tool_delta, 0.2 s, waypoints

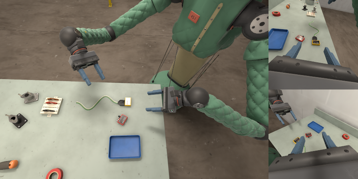R -156 452 292, 51 42 -75, -67 -36 -66, 60. L 89 550 235, -88 46 11, 14 4 99, 78. Camera 660, 2 88 48, 100 -3 0

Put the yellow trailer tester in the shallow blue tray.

R500514549512497496500 L499516536505491495500
